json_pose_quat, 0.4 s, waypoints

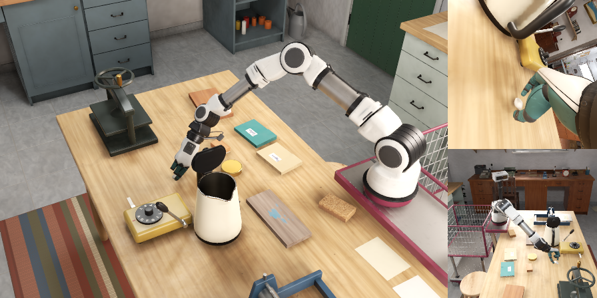R 809 -580 25, 31 -29 -91, 69 72 0, 24, tips 15 20 124, 15 74 125, 7 44 74, -10 41 66. Camera 1292 703 1239, -36 -69 -63, -89 46 0
{"arm": {"position": [0.809, -0.580, 0.025], "rotation": [0.201, 0.364, 0.906, -0.082], "gripper": 0.024, "thumb": [0.015, 0.020, 0.124], "index": [0.015, 0.074, 0.125], "middle": [0.007, 0.044, 0.074], "ring": [-0.010, 0.041, 0.066]}}

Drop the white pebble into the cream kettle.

{"arm": {"position": [0.812, -0.584, 0.010], "rotation": [0.202, 0.364, 0.905, -0.082], "gripper": 0.019, "thumb": [0.015, 0.024, 0.124], "index": [0.015, 0.071, 0.125]}}
